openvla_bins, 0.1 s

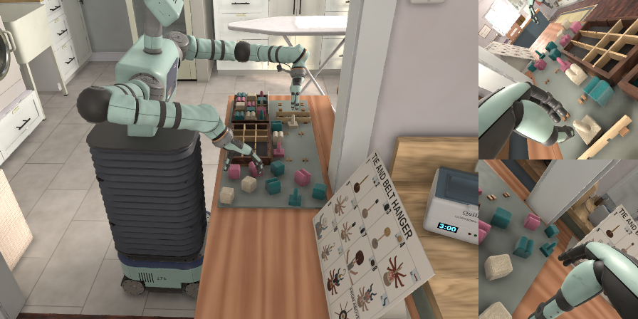R 10 28 1199, 2 82 57, 100 2 -8, 81, tips 13 -10 103, 18 89 104, 3 90 105. L 224 -221 1624, 2 83 56, 6 -56 83, 16, tips 13 -25 105, 18 -54 105, 3 -54 105. Base. Camera 849, -3 -82 -57

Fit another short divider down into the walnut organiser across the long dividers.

128 128 128 128 128 128 255 128 128 128 128 128 128 128 128 128 136 131 136 129 127 127 53 128 128 128 128 128 128 128 128 128 128 128 128
